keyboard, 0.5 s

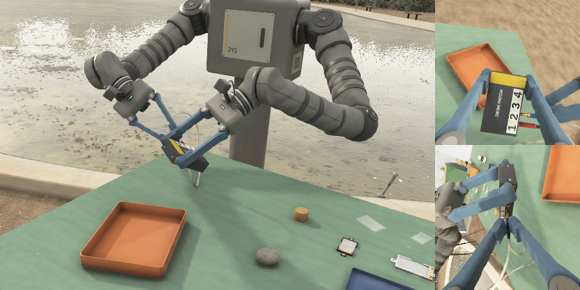R -86 349 864, 75 53 -40, -64 74 -21, 6. L -73 346 780, -76 56 -33, -53 -26 81, 59. Camera 533, 2 39 92, 100 -6 0

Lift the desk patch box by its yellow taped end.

R> d5 f2 s6 x1 L> x10
